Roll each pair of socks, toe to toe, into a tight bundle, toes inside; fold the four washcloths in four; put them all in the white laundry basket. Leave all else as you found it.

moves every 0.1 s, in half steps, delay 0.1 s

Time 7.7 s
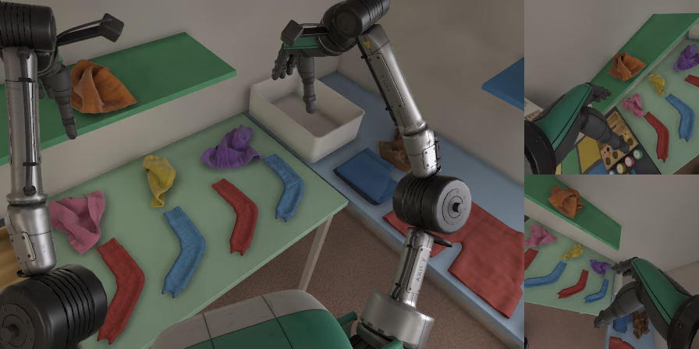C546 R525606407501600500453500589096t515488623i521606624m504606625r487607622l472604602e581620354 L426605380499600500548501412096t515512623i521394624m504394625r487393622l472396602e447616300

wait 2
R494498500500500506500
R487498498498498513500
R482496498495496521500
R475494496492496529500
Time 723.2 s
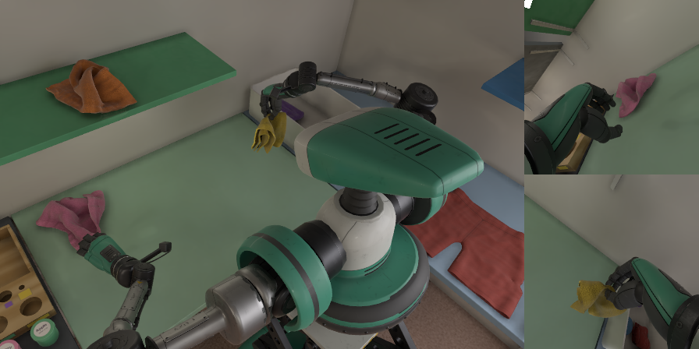C546 R523695499500600501435499576004t515540623i521560625m504559625r488554622l472556609e625660480 L411736395454581536564559450039t515481624i521426626m504426626r487426622l472423609e459662297

R481550477
R489532485l500499500
hold
hold
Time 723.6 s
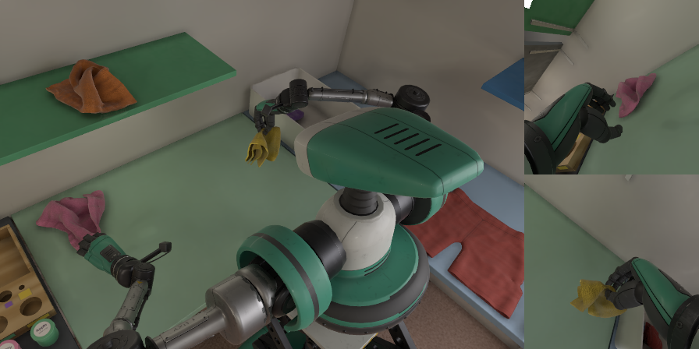C546 R520704494500600500435500576004t515540623i521560625m504559625r488554622l472556609e621663481 L411736395454581536564559450039t515481624i521426626m504426626r487426622l472423609e459662297

hold
hold
hold
hold
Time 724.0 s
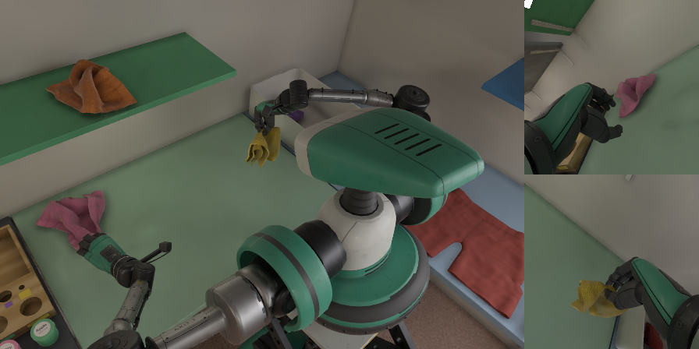C546 R520704494500600500435500576004t515540623i521560625m504559625r488554622l472555609e621663481 L411736395454581536564559450039t515481624i521426626m504426626r487426622l472423609e459662297

hold
hold
R500500500
hold
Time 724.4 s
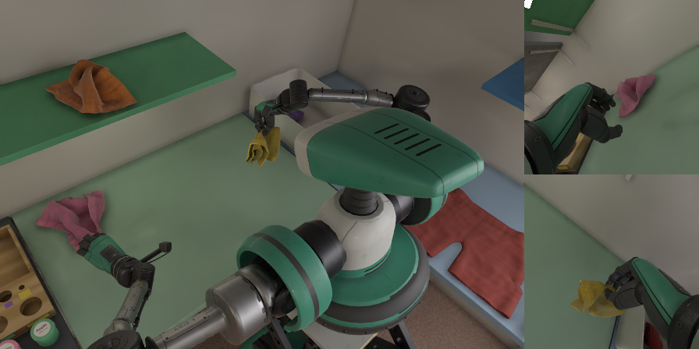C546 R520704494500600500435500576004t515540623i521560625m504559625r488554622l472555609e621663481 L411736395454581536564559450039t515481624i521426626m504426626r487426622l472423609e459662297

hold
hold
hold
R503508497501502501500
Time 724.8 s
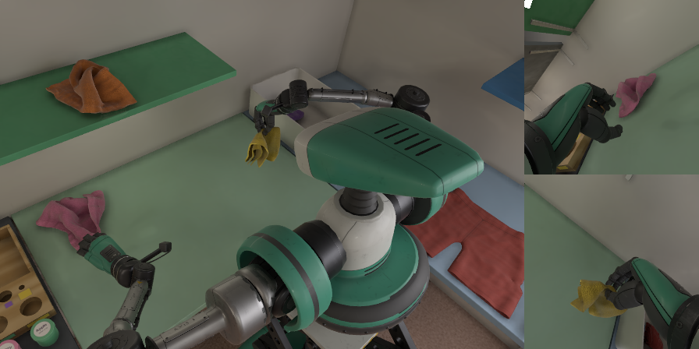C546 R520704494500600500435500576004t515540623i521560625m504559625r488554622l472555609e621663481 L411736395454581536564559450039t515481624i521426626m504426626r487426622l472423609e459662297

R503516494
R504520493501500501500
R506518495501500501500
R506520495501500501500
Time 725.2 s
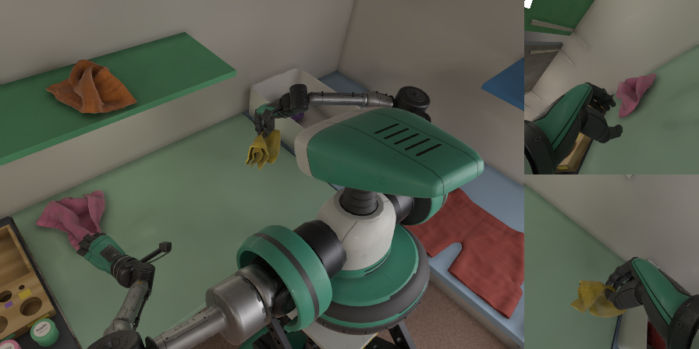C546 R520707493499600501435499576004t515540623i521560625m504559625r488554622l472555609e622664481 L411736395454581536564559450039t515481624i521426626m504426626r487426622l472423609e459662297

R506520495501500501500
R504518493501500501500
R503518494501502501500
R503520497
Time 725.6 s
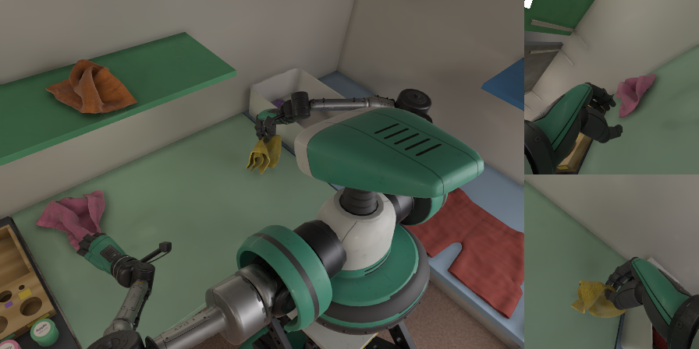C546 R521711492498600502435497576004t515540623i521560625m504559625r488554622l472555609e624665480 L411736395454581536564559450039t515481624i521426626m504426626r487426622l472423609e459662297

R503522497499500499500
R503522497
R503522497499500499500e497500500
R501522499497500497500e496496501
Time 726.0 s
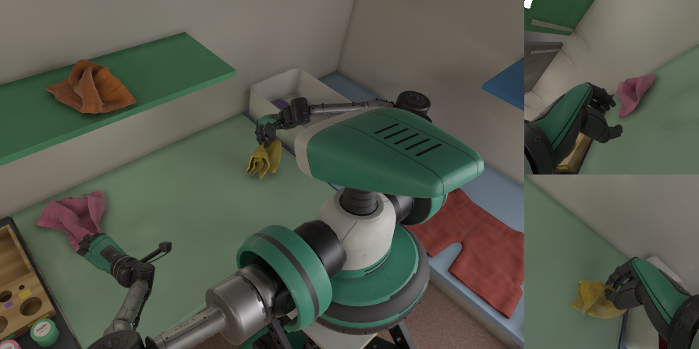C546 R522716491498600502436498577004t515540623i521560625m504559625r488554622l472555609e624667480 L411736395454581536564559450039t515481624i521426626m504426626r487426622l472423609e459662297

R500522500e496502501
R500524500
R500524500
R499526501
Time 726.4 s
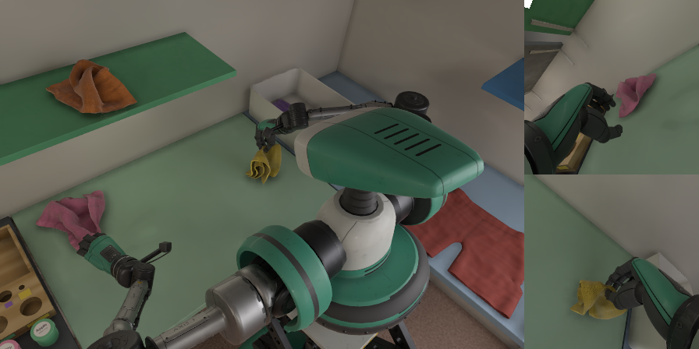C546 R522721491500600501436499577004t515540623i521560625m504559625r488554622l472555609e624667481 L411736395454581536564559450039t515481624i521426626m504426626r487426622l472423609e459662297

R499526501
R499526501
R497524503
R497524503
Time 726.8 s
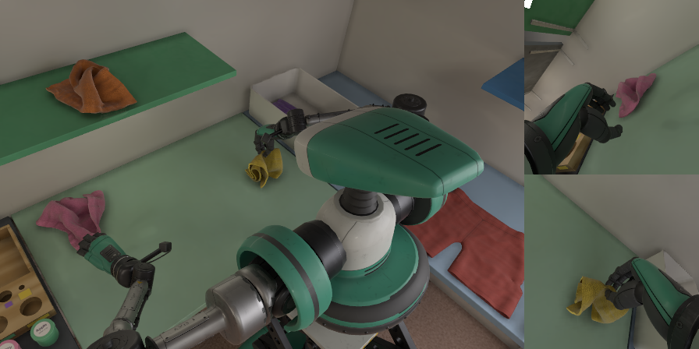C546 R522727491500600500436500577004t515540623i521560625m504559625r488554622l472555609e623670481 L411736395454581536564559450039t515481624i521426626m504426626r487426622l472423609e459662297

R499524501
R499514501
hold
hold
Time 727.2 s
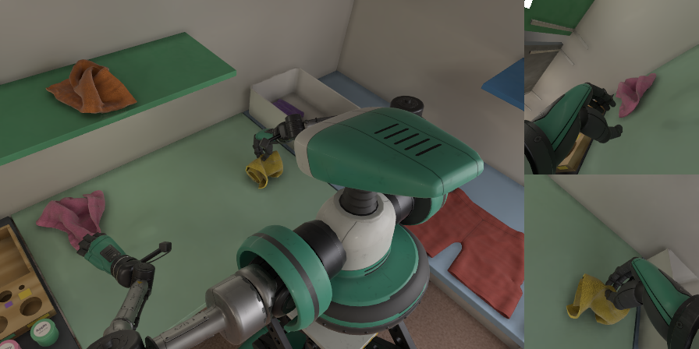C546 R521732492500600500436500577004t515540623i521560625m504559625r488554622l472555609e622671481 L411736395454581536564559450039t515481624i521426626m504426626r487426622l472423609e459662297

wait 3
R500480500500498500500 L526490519503504489500
R499462499501496501500 L552480539506508478500
R497452497501496501500 L564474545508510471500
R497452497501496501500 L564474545508510471500t500499500i500501500m500501500r500501500l500501500
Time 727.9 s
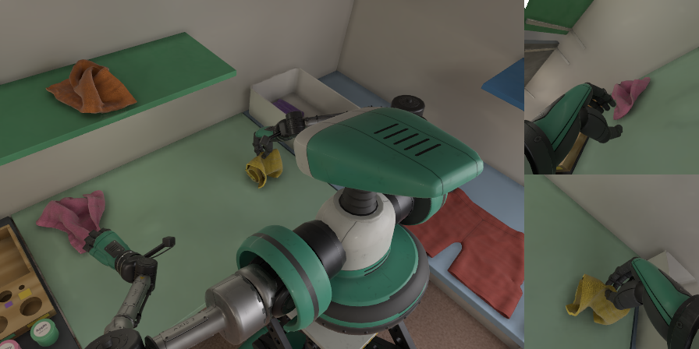C546 R521728492499600501435499576004t515540623i521560625m504559625r488554622l472555609e623670481 L417735399461584539567555450039t515481624i521426626m504426626r487426622l472423609e459661297

R496454496501494501500 L562476543508512471500
R494454497501494501500e503480500 L562478543510512469500
R493456496501494501500 L562478543511508471500
R493458496503492503500 L564480545515504472500t500499500
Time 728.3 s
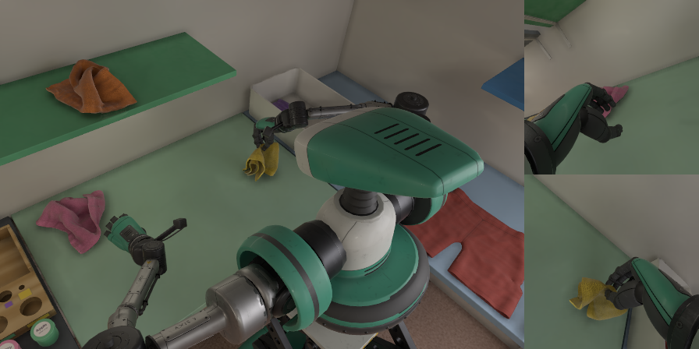C546 R520718491498600502432497573004t515540623i521560625m504559625r488554622l472555609e623667481 L431730409484587547574542447038t515480624i521427626m504427626r487426622l472424609e459660298

R492462494503490503500 L564480545517504471500e509586486
R492462494501492501500 L562480543517504471500i500501500m500501500r500501500l500501500e517606492
R490460493501492501500 L564480542515502472500e517600501
R490464493501492501500 L565480546516502474500t500499500i500502500
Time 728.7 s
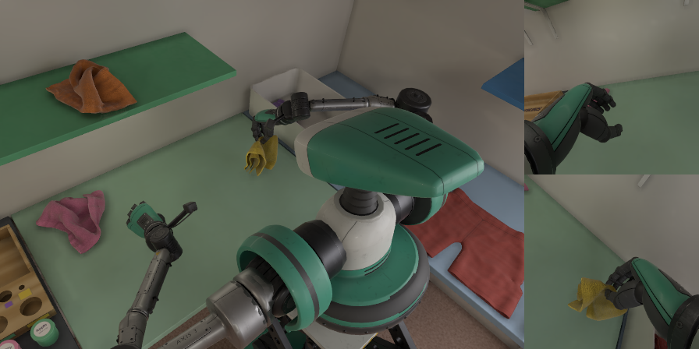C546 R518709490496600503428495569004t515540623i521560625m504559625r488554622l472555609e623664481 L446725419503582557580531449037t515479624i521427626m504427626r487427622l472424609e461677296

R492464494503492503500 L565480546518504472500i500501500
R492462494501492504500 L566480545517504471500m500501500r500501500l500501500
R493462493500490503500 L565480543515504472500t500499500
R493466493501490501500 L565484543516504474500
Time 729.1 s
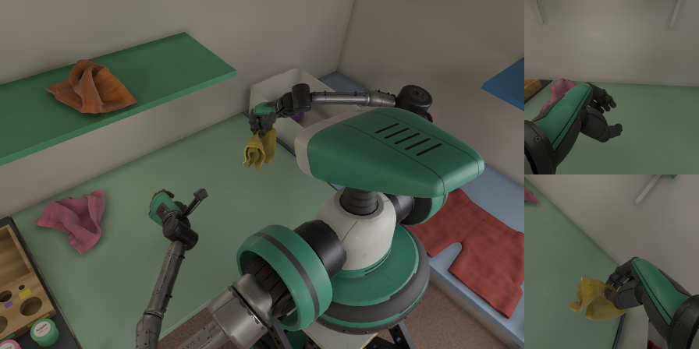C546 R516701488494600505424492564004t515541623i521560626m504559625r488554622l472555609e623662481 L460721429521572566585521451035t515478624i521429626m504428626r487428622l472425609e463695300

R490468493503492503500 L565486540516500477500
R490470493503492503500 L565488540516496479500
R490470493503490503500 L564490539518496481500e538572544
R492472491500490503500 L564492539518496481500t500499500i500501500m500501500r500501500l500501500e541566544
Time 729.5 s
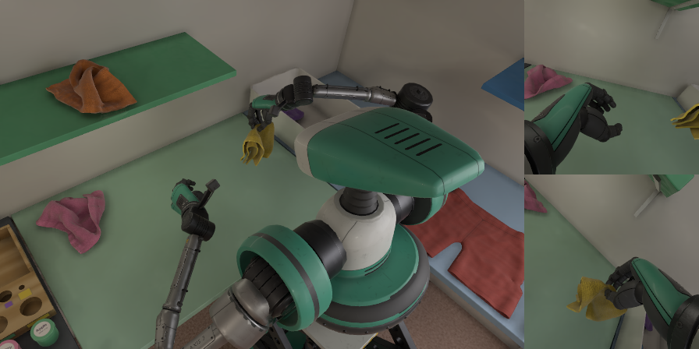C546 R514695487492600506420490559004t516541623i521560626m504558625r488554622l472555609e622660481 L474717439532559574587511453034t515478624i521429626m504429626r487428622l472426609e469711309

R490474493500490503500 L565492540518496481500e549564547
R490472493503490503500 L565492540516496479500
R490472493503490503500 L565492538515496481500
R492476491503492503500 L561492536515496484500
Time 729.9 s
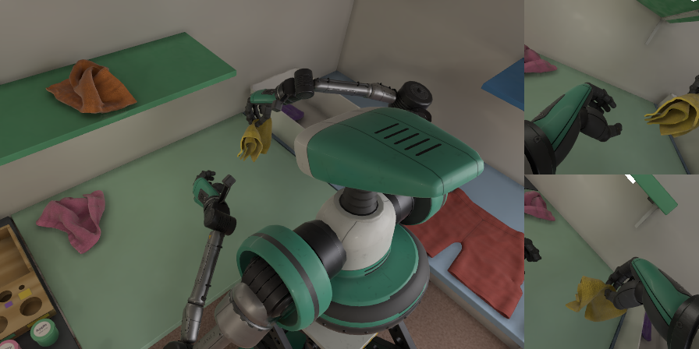C546 R512689485490599506416488553003t516541623i521560626m504558625r488554622l472555609e621659481 L488715448537544582590504456032t515477624i521430626m504430626r487429622l472427609e479725319

R495486494 L539494524509498489500
hold
L500500500501500499500
hold
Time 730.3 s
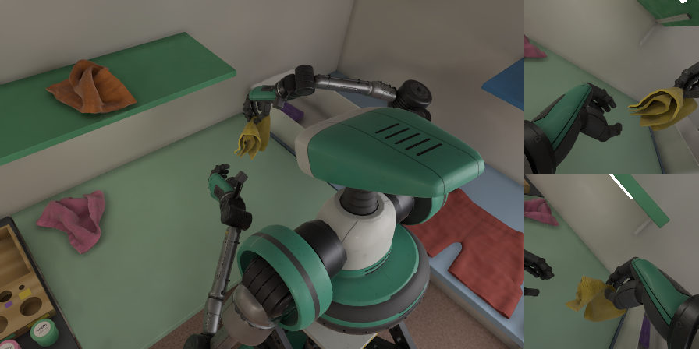C546 R511686484488599507414486550003t516541623i521561626m504558625r488554622l472555609e621658481 L497714454539535585591500458032t515477624i521430626m504430626r487429622l472427609e488731325

hold
hold
hold
hold
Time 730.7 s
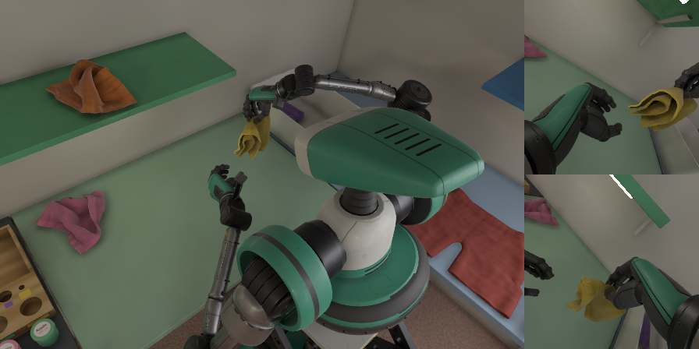C546 R511686484488599507414486550003t516541623i521561626m504558625r488554622l472555609e621658481 L497714454539535585591500458032t515477624i521430626m504430626r487429622l472427609e488731325

hold
hold
hold
hold
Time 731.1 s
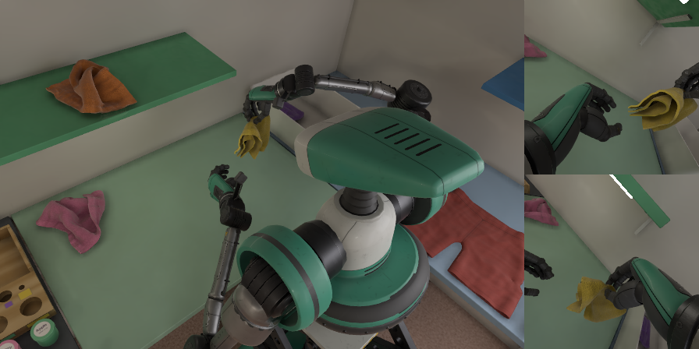C546 R511686484488599507414486550003t516541623i521561626m504558625r488554622l472555609e621658481 L497714454539535585591500458032t515477624i521430626m504430626r487429622l472427609e488731325

hold
hold
hold
hold
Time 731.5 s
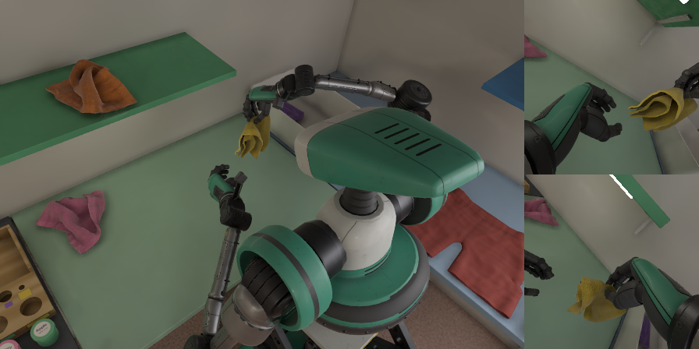C546 R511686484488599507414486550003t516541623i521561626m504558625r488554622l472555609e621658481 L497714454539535585591500458032t515477624i521430626m504430626r487429622l472427609e488731325

hold
hold
hold
hold
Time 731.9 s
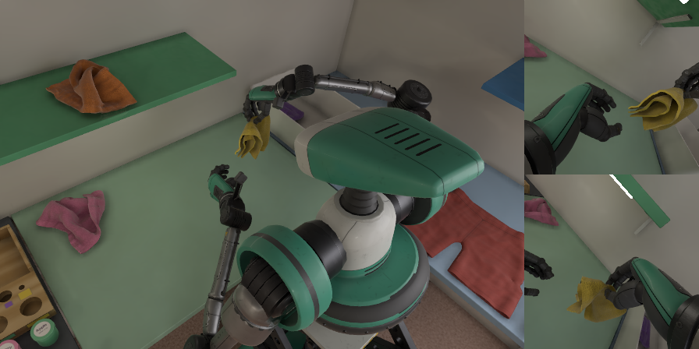C546 R511686484488599507414486550003t516541623i521561626m504558625r488554622l472555609e621658481 L497714454539535585591500458032t515477624i521430626m504430626r487429622l472427609e488731325

hold
hold
hold
hold
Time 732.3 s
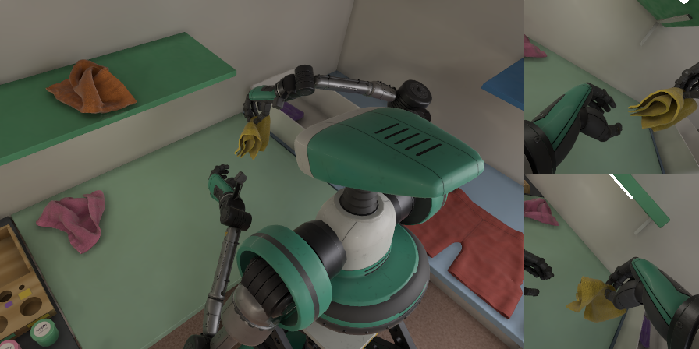C546 R511686484488599507414486550003t516541623i521561626m504558625r488554622l472555609e621658481 L497714454539535585591500458032t515477624i521430626m504430626r487429622l472427609e488731325

hold
hold
hold
hold
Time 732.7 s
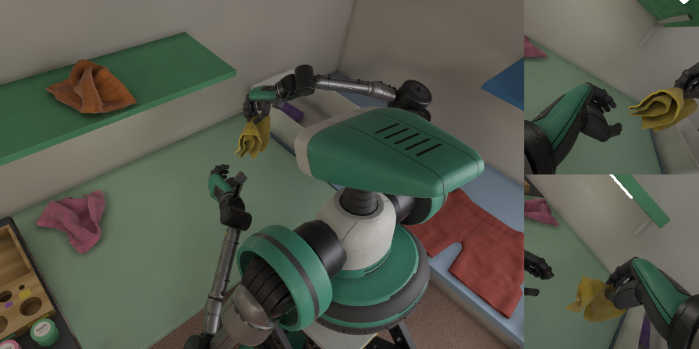C546 R511686484488599507414486550003t516541623i521561626m504558625r488554622l472555609e621658481 L497714454539535585591500458032t515477624i521430626m504430626r487429622l472427609e488731325

L511496506507506496500t500499500i500501500m500501500r500501500l501501500
L522494515514514492500t500498500i500502500m500502500r500502500l501502500
L526494519516518491500t500496499i500503499m500502499
R500498500 L525494521516518491500t500498500i500502500m500502500r500502500
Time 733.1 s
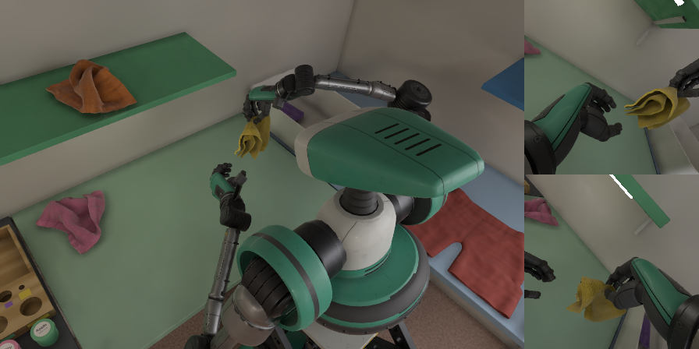C546 R511686484488599507414486550003t516541623i521561626m504558625r488554622l472555609e621658481 L499713455544529585589499454031t515476624i521431626m504431626r487430622l473428609e488732325

L526494519516516488500t500497500i500502500m500501500l500502500
L526494519516516488500t500492498i500505499m500502499r500502500l500503500e490496510
L525494521516518491500t500499500i500501500m500501500
L523494519514516492500t500495499i500503499m500502499
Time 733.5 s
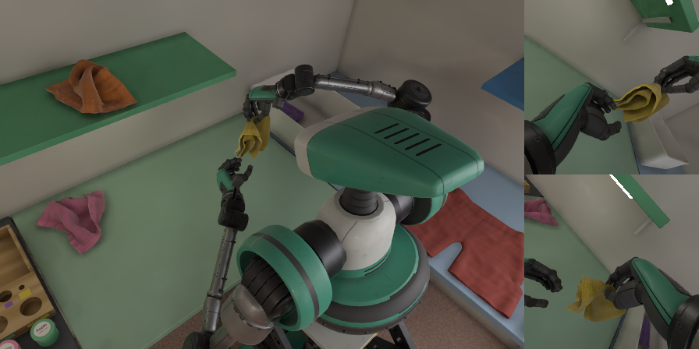C546 R511685484488599507414486550003t516541623i521561626m504558625r488554622l472555609e621658481 L505711460557515581582499443023t515472624i521434625m504433625r487432622l473430609e487731327

L525496521510510493500t500503501i500499500m500501500
L526496522t500499500i500501500r500501500
L525496524t500503501i500499501m500500501
L523498522t500498500l500501500
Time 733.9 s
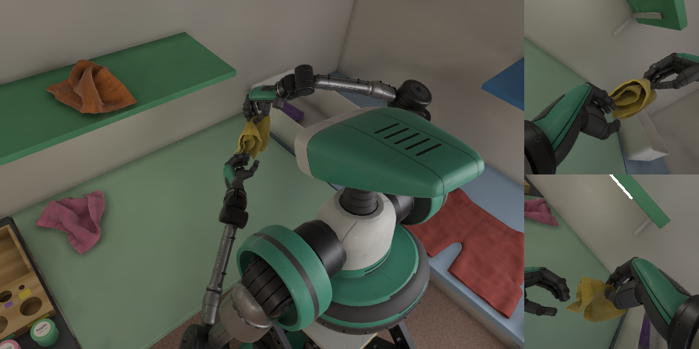C546 R511686484488599507414487550003t516541623i521561626m504558625r488554622l472555609e621658481 L511710464564506577577500436021t515470624i521435625m504434625r487433622l473431609e487732332

L523498522t500501500
L520496522t500501500m500501500
L514498515
hold
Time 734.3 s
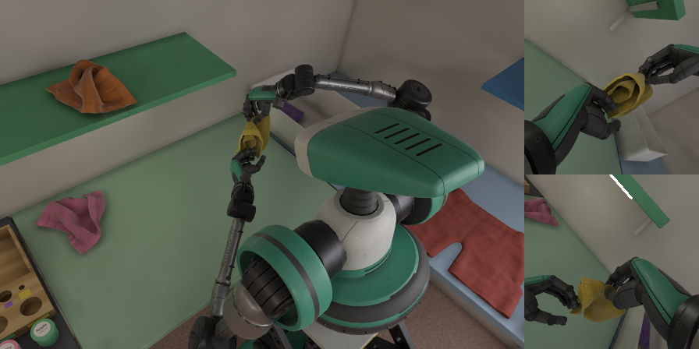C546 R511685484488599507414486550003t516541623i521561626m504558625r488554622l472555609e621658481 L515710469564507577577500436021t515471624i521435626m504434625r487434622l473432610e491734338

hold
hold
hold
hold
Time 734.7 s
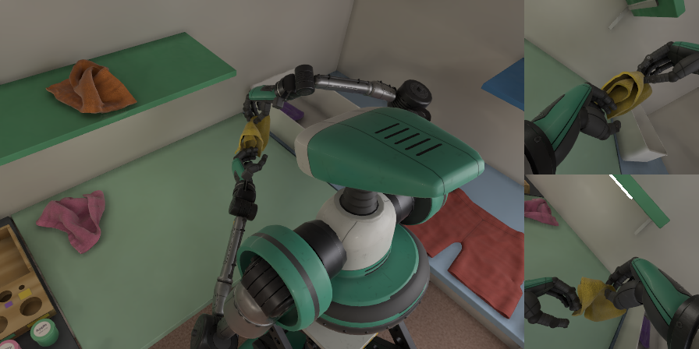C546 R511685484488599507414486550003t516541623i521561626m504558625r488554622l472555609e621658481 L516710470563507577577500436022t515472624i521435626m504435625r487434622l473432610e492734338

hold
hold
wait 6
Le474490502
Le453478505
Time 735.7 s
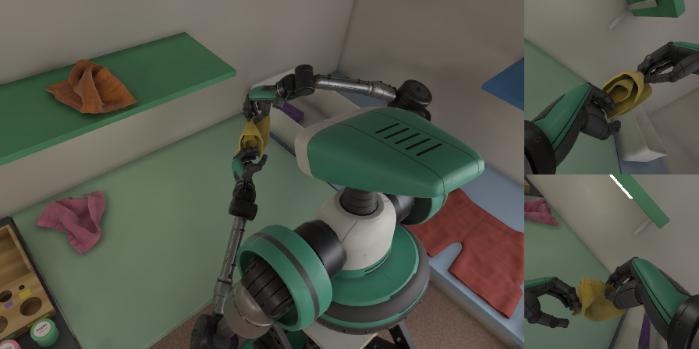C546 R511685484488599507414486550003t516541623i521561626m504558625r488554622l472555609e621658481 L516710470563507577577500436022t515472624i521435626m504435625r487434622l473432610e492734338

Le446472507
Le447470508
Le449468510
L500500500500498500500e456472511
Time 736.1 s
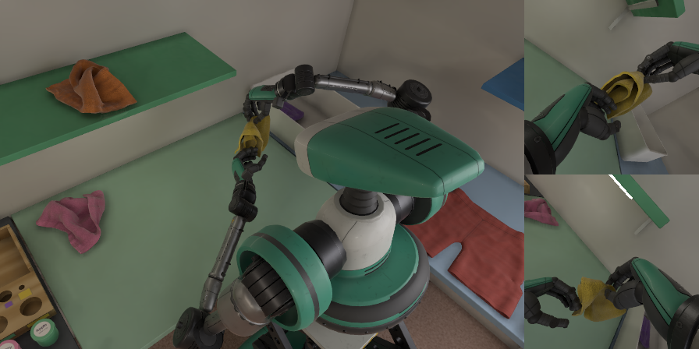C546 R511685484488599507414486550003t516541623i521561626m504558625r488554622l472555609e621658481 L516710470563507577577500436022t515472624i521435626m504435625r487434622l473432610e482729339

L503500500499490501500e493496507
L506500500499482501500
L508498500500476500500
L508500500500474500500e559532505
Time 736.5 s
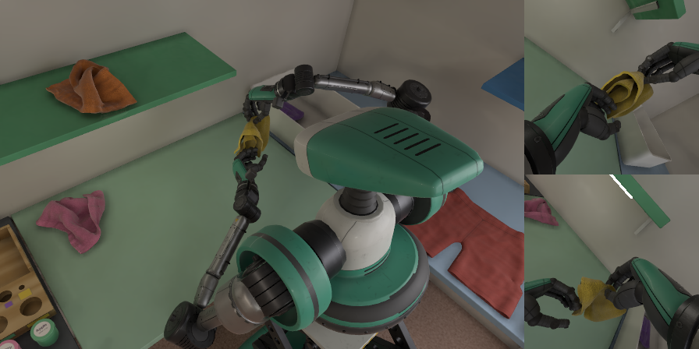C546 R511686484488599507414487550003t516541623i521561626m504558625r488554622l472555609e621658481 L516710470558507581581500442022t515472624i521435626m504435625r487434622l473432610e480728341

L507500502500474500500
L507500502500476500500
L507502502500476500500
L507500502500474500500e555520515
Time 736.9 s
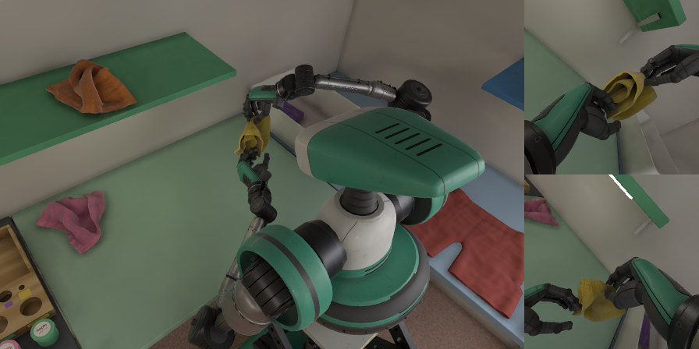C546 R511685484488599507414486550003t516541623i521561626m504558625r488554622l472555609e621658481 L517710471542507590591500458022t515472624i521435626m504435625r487434622l473432610e492734342

L510500502500474500500e542512518
L510500502500476500500e539508521
L507500502500476500500e545508519
L507502502500476500500
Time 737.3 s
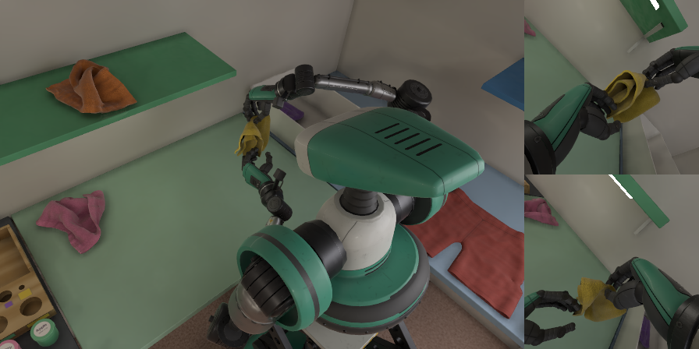C546 R511685484488599507414486550003t516541623i521561626m504558625r488554622l472555609e621658481 L518710471524507597597500476022t515472624i521435626m504435625r487434622l473432610e502737346

hold
L503498500500496500500
hold
hold
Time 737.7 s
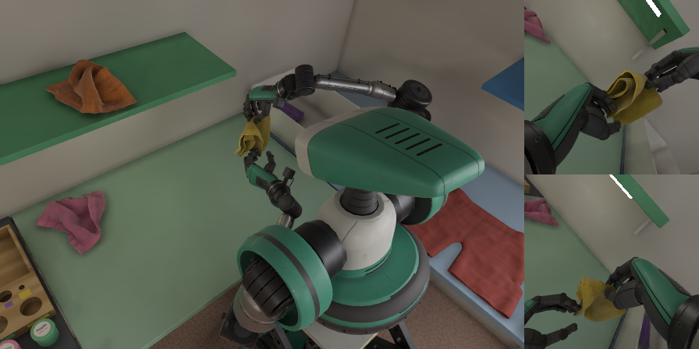C546 R511685484488599507414486550003t516541623i521561626m504558625r488554622l472555609e621658481 L519710472514507599599500486022t515472624i521435626m504435625r487434622l473432610e508738349

L500500500
hold
hold
hold
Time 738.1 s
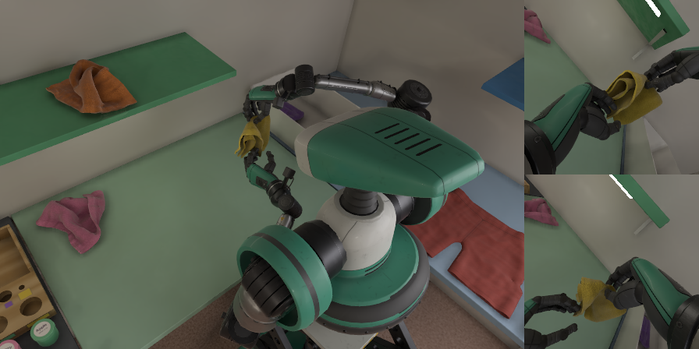C546 R511685484488599507414486550003t516541623i521561626m504558625r488554622l472555609e621658481 L519710472514507599599500486022t515472624i521435626m504435625r487434622l473432610e508738349

hold
hold
hold
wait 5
L492500497i500499500m500499500l500499500
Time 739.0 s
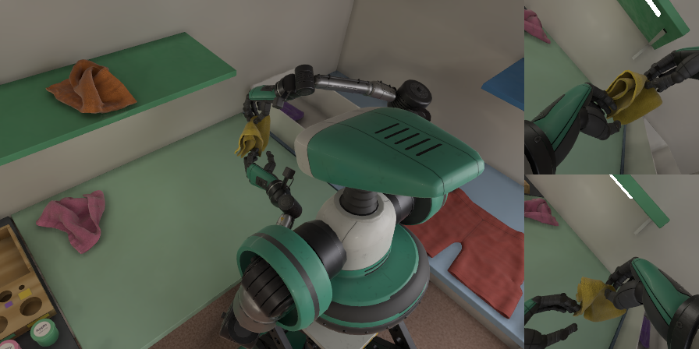C546 R511685484488599507414486550003t516541623i521561626m504558625r488554622l472555609e621658481 L519710472514507599599500486022t515472624i521435626m504435625r487434622l473432610e508738349

L486500494501498499500t500501500r500499500
L483500494
L486500497
L489500502
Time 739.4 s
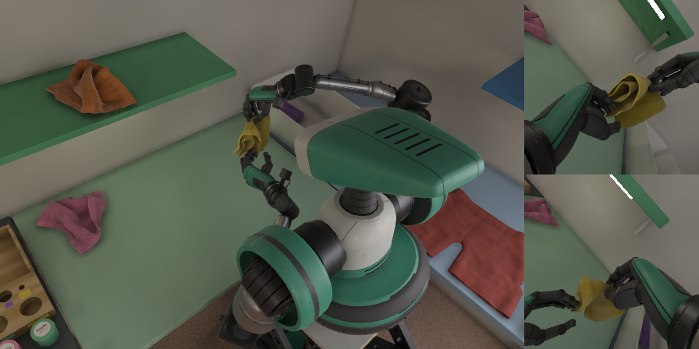C546 R511685484488599507414486550003t516541623i521561626m504558625r488554622l472555609e621658481 L516710471513507599599500487023t515473624i521434626m504434625r487433622l473431609e507738347

L493500507
hold
hold
hold
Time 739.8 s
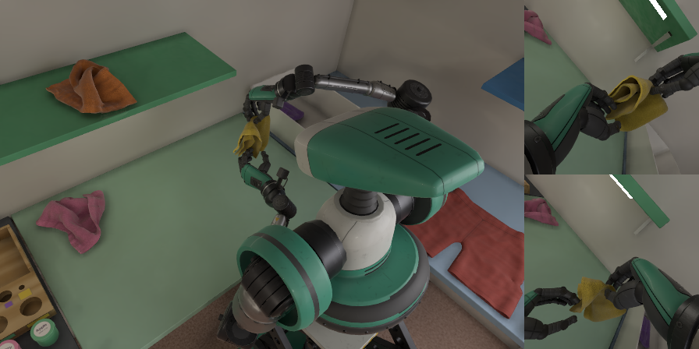C546 R511686484488599507414486550003t516541623i521561626m504558625r488554622l472555609e621658481 L514710472513507599599500487024t515473624i521434626m504434625r487433622l473431609e507738348

hold
hold
hold
hold
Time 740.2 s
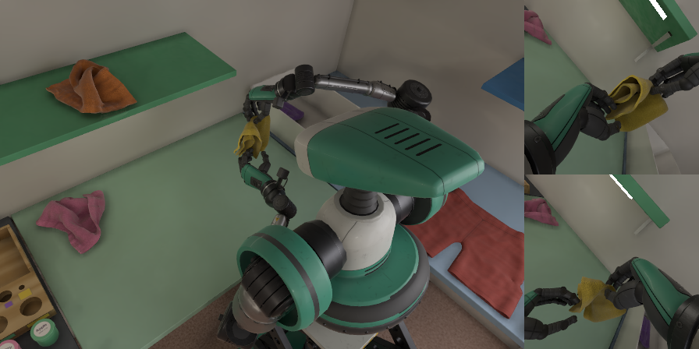C546 R511685484488599507414486550003t516541623i521561626m504558625r488554622l472555609e621658481 L514710472513507599599500487024t515473624i521434626m504434625r487433622l473431609e507738348

hold
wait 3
L501498504i500499500m500499500l500499500
L504498507t500501500r500499500
L504498507
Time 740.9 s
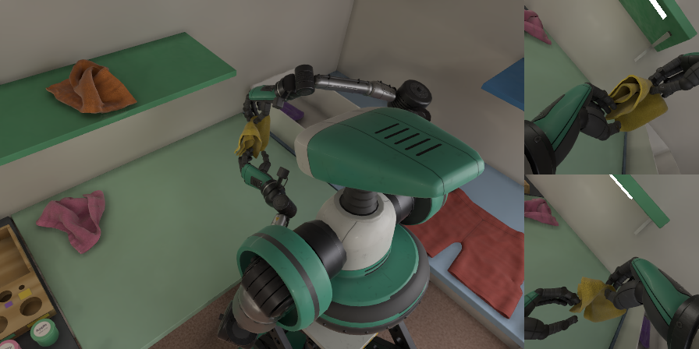C546 R511685484488599507414486550003t516541623i521561626m504558625r488554622l472555609e621658481 L515710472513507599599500487024t515473624i521433626m504434625r487433622l473431609e507738348

L504500507t500498500i500502500m500502500r500502500l500502500
L500500506t500496499i500503499r500507500l500507500
Lt500499500i500503500r500503500l500502500
L496498501i500501500r500504500l500504500
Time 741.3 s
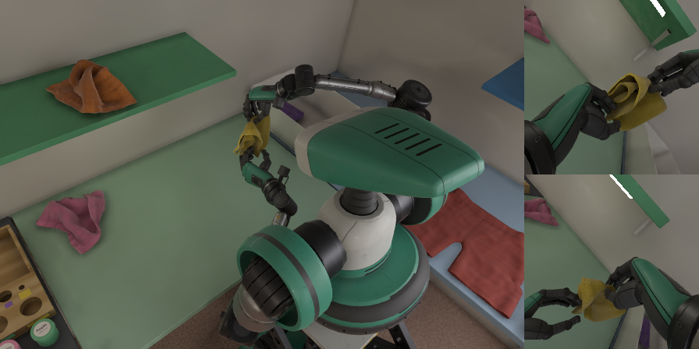C546 R511685484488599507414486550003t516541623i521561626m504558625r488554622l472555609e621658481 L515710474513507599599500487020t515471624i521435625m504435625r487437622l473435610e508738349

L496500501t500496499i500503499m500501499r500503500l500503500
L494500503t501488497i500506498m500503499
Lt502484496i499508498m500505499r500502500l500502500
L494498500t500501502i500501501m500504501r500503500l500503500
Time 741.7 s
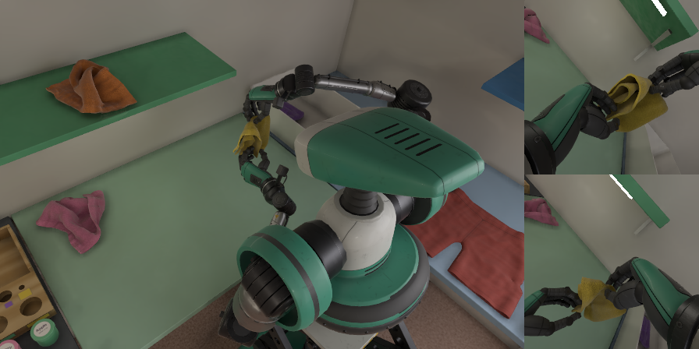C546 R511685484488599507414486550003t516541623i521561626m504558625r488554622l472555609e621658481 L514710474513507599599500487010t515464622i521440624m504437624r487440622l473438610e507738350

L494500500t499504503i500500502m500503501r500505500l500505500e489498502
L496500501t499503503i500501502m500504501r500506500l500506500
L496500501t500497501i500504501m500505500r500506500l500506500
L497498500499502499500t500495500i500506500m500506500r500506500l500506500
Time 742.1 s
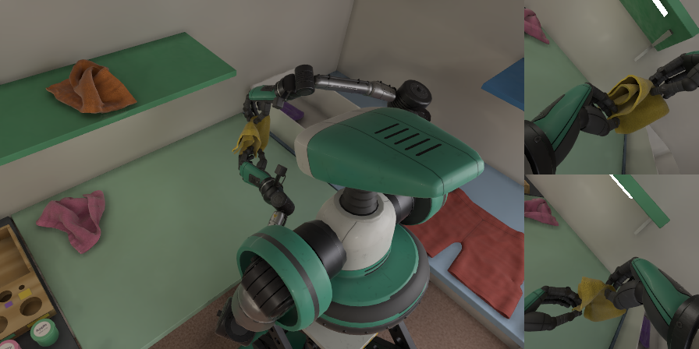C546 R511686484488599507414486550003t516541623i521561626m504558625r488554622l472555609e621658481 L513711474513507599599500487008t515465625i521441626m504442626r487445622l472443610e506738350

Lt500494499i500508499m500506499r500506500l500506500
L500498500500500500500t500494500i500508499m500506500r500505499l500505499
Lt500492499i500508498m500506499
Lt500497499i500508498m500506500
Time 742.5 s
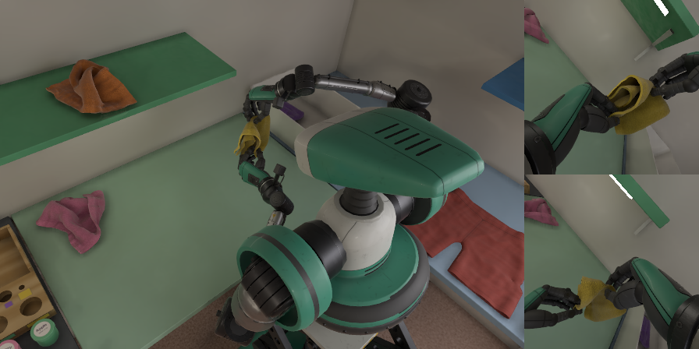C546 R511685484488599507414486550003t516541623i521561626m504558625r488554622l472555609e621658481 L513710474514507599599499486002t515463626i521446627m503447626r487452622l472451609e505738350

Lt501489496m501503498
Lt501482494i498511496m501505497
Lt502474491i498513495m501505496
hold
